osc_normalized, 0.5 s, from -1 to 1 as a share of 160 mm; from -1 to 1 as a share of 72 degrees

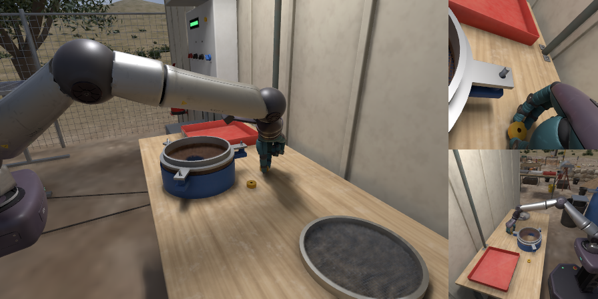R 703 -182 826, -1 0 -100, 75 66 0, 18, tips 15 29 124, 24 62 126, 6 61 125, -10 43 56, -22 41 51. Base. Camera 243 -674 1162, 50 77 -39, 83 -56 -4

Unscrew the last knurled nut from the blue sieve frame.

[-0.002, 0.002, -0.021, 0.000, 0.000, 0.000, 0.94, 0.001, 0.005, -0.003, -0.001, -0.003, -0.006, -0.001, 0.006, 0.003, 0.000, 0.000, 0.000, 0.000, 0.000, 0.000, 0.000, 0.000, 0.000]
